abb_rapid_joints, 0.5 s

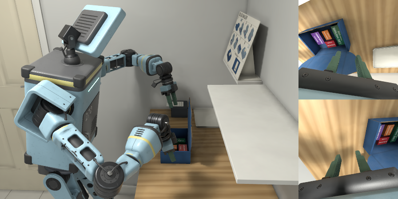R joints 66 34 -60 111 57 -87 53, 466 -104 148, 26 26 -93, -23 95 20, 40. L joints 99 66 -90 112 86 -70 19, 468 299 206, 24 -21 -95, 47 88 -7, 40. Torso joints 501. Base. Camera 486 -1110 865, -10 91 -41, 100 9 -4
T_ROB_R: MoveAbsJ [65.9,34.0,-60.0,111.0,57.4,-86.5,52.8], vmax, fine, tool0;
T_ROB_R: g_MoveTo 40.0;
T_ROB_L: MoveAbsJ [98.6,65.7,-89.6,111.8,85.9,-69.8,19.1], vmax, fine, tool0;
T_ROB_L: g_MoveTo 40.2;
Set_torso [500.6];
Set_base [0.0,0.0,0.0];

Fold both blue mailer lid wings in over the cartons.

T_ROB_R: MoveAbsJ [68.4,35.1,-58.9,107.6,65.4,-80.4,28.5], vmax, fine, tool0;
T_ROB_L: MoveAbsJ [101.5,62.7,-89.4,101.7,94.4,-75.7,-11.0], vmax, fine, tool0;
Set_base [0.1,0.0,0.0];
